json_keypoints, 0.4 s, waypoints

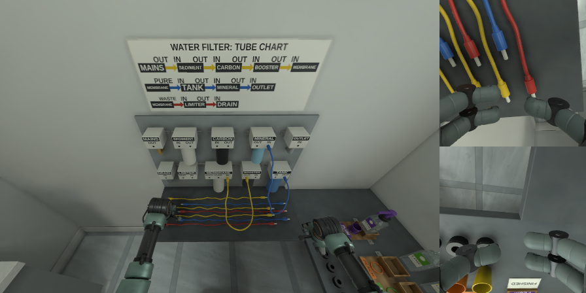R 374 -444 59, 12 -21 -97, 98 19 8, 22, tips 0 -20 130, 12 19 130, -12 19 131. L 472 269 74, 23 14 -96, -92 35 -18, 22, tips 0 20 130, 12 -19 131, -12 -19 131. Base. Head 0 41. Camera 137 -3 861, 75 0 -66, 0 -100 0
{"right": {"points": [360.4, -419.0, 175.1, 354.1, -448.0, 57.0, 394.7, -440.0, 60.2], "thumb": [0.0, -20.0, 129.5], "index": [11.5, 18.6, 130.5], "middle": [-11.5, 18.8, 130.6]}, "left": {"points": [444.3, 252.4, 189.0, 453.2, 276.1, 69.9, 491.8, 261.5, 77.2], "thumb": [0.0, 19.8, 129.7], "index": [11.5, -19.4, 130.6], "middle": [-11.5, -18.8, 130.5]}, "base": [0.0, 0.0, 0.000], "head": [0.001, 0.714]}

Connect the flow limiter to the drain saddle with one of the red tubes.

{"right": {"points": [421.7, -432.0, 157.1, 409.2, -459.3, 39.0, 450.7, -454.5, 41.0], "thumb": [0.0, -19.5, 129.7], "index": [11.5, 18.5, 130.9], "middle": [-11.5, 18.7, 130.8]}, "left": {"points": [446.7, 274.8, 178.0, 442.8, 301.3, 59.2, 483.4, 292.8, 63.3], "thumb": [0.0, 20.0, 129.8], "index": [11.5, -19.3, 130.7], "middle": [-11.5, -18.8, 130.9]}, "base": [0.1, 0.2, 0.000], "head": [0.001, 0.716]}
